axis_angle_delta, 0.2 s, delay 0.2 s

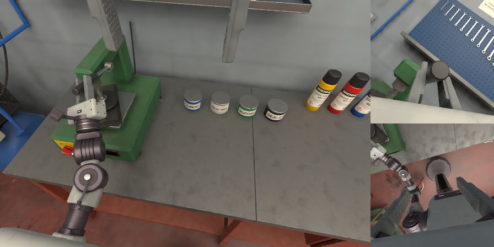R 304 61 1507, 0 0 -100, 0 -100 0, 104. L 549 404 1221, 82 33 46, 11 -89 45, 21. Camera 128 14 1605, 61 11 -79, 18 -98 0

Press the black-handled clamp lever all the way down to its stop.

right position: -0.1 0.0 0.0; rotation: 0.36 -0.91 -0.22 0.1
left position: -0.6 0.0 -2.1; rotation: -0.13 -0.98 -0.16 5.7; gripper: 1.3
